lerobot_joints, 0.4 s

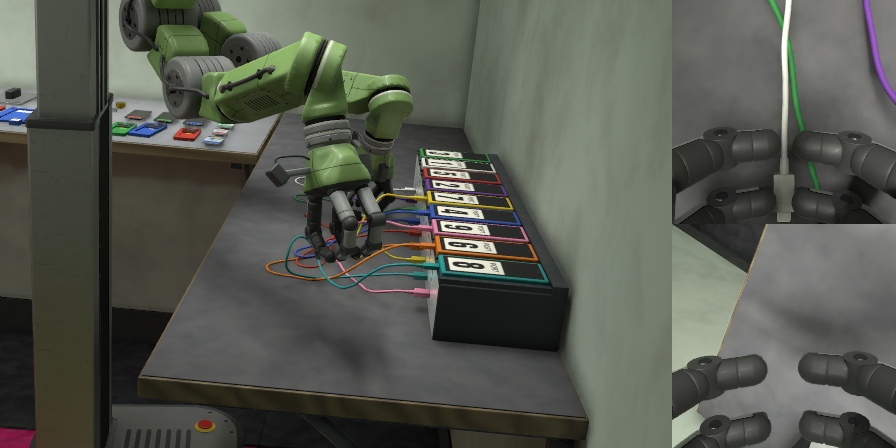R joints 60 -28 77 63 146 106 -23, 319 -604 129, 20 -35 -91, -30 86 -40, 15, tips 18 -16 130, 18 16 131, -18 16 131, -18 -15 130. L joints -36 -1 57 34 123 132 10, 425 -11 6, -12 27 -96, 92 39 0, 5, tips 18 12 130, 18 -10 130, -18 -12 131, -18 13 131. Torso joints 743. Base. Camera 144 -1638 523, 14 94 -31, 99 -12 8
{"right_j1.pos": 59.6, "right_j2.pos": -28.3, "right_j3.pos": 77.1, "right_j4.pos": 62.8, "right_j5.pos": 146.3, "right_j6.pos": 105.9, "right_j7.pos": -23.3, "right_grip.pos": 12, "right_thumb_x.pos": 18.3, "right_thumb_y.pos": -15.9, "right_thumb_z.pos": 130.3, "right_index_x.pos": 18.4, "right_index_y.pos": 15.6, "right_index_z.pos": 130.7, "right_middle_x.pos": -18.4, "right_middle_y.pos": 15.8, "right_middle_z.pos": 130.9, "right_ring_x.pos": -18.4, "right_ring_y.pos": -15.5, "right_ring_z.pos": 130.4, "left_j1.pos": -36.4, "left_j2.pos": -0.8, "left_j3.pos": 57.2, "left_j4.pos": 33.9, "left_j5.pos": 122.6, "left_j6.pos": 132.4, "left_j7.pos": 9.7, "left_grip.pos": 4, "left_thumb_x.pos": 18.3, "left_thumb_y.pos": 11.8, "left_thumb_z.pos": 130.5, "left_index_x.pos": 18.4, "left_index_y.pos": -9.5, "left_index_z.pos": 130.5, "left_middle_x.pos": -18.4, "left_middle_y.pos": -11.6, "left_middle_z.pos": 131.4, "left_ring_x.pos": -18.4, "left_ring_y.pos": 12.6, "left_ring_z.pos": 131.4, "t1.pos": 742.9, "forward.pos": 0.0, "left.pos": 0.0, "turn_left.pos": 0.0}

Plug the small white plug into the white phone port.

{"right_j1.pos": 59.6, "right_j2.pos": -28.3, "right_j3.pos": 77.1, "right_j4.pos": 62.8, "right_j5.pos": 146.3, "right_j6.pos": 105.9, "right_j7.pos": -23.3, "right_grip.pos": 13, "right_thumb_x.pos": 18.3, "right_thumb_y.pos": -15.9, "right_thumb_z.pos": 130.5, "right_index_x.pos": 18.4, "right_index_y.pos": 15.5, "right_index_z.pos": 130.7, "right_middle_x.pos": -18.4, "right_middle_y.pos": 16.4, "right_middle_z.pos": 130.4, "right_ring_x.pos": -18.4, "right_ring_y.pos": -16.3, "right_ring_z.pos": 130.6, "left_j1.pos": -36.3, "left_j2.pos": -0.8, "left_j3.pos": 57.1, "left_j4.pos": 33.9, "left_j5.pos": 122.6, "left_j6.pos": 132.4, "left_j7.pos": 9.7, "left_grip.pos": 0, "left_thumb_x.pos": 18.3, "left_thumb_y.pos": 2.6, "left_thumb_z.pos": 130.3, "left_index_x.pos": 18.4, "left_index_y.pos": -0.3, "left_index_z.pos": 130.3, "left_middle_x.pos": -18.4, "left_middle_y.pos": -11.3, "left_middle_z.pos": 130.0, "left_ring_x.pos": -18.4, "left_ring_y.pos": 12.3, "left_ring_z.pos": 130.0, "t1.pos": 742.8, "forward.pos": 0.0, "left.pos": 0.0, "turn_left.pos": 0.0}
